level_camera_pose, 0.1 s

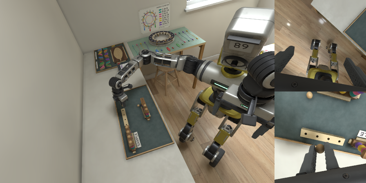R -210 734 586, -1 100 0, 67 0 -74, 18. L 248 424 228, 0 100 0, -67 0 74, 110. Base. Camera 891, -11 72 69, 99 15 0
R448683397499600500567500426018 L562606307500600500433500574110 B500500500

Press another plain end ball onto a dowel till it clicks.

R457683399500600500584500446009
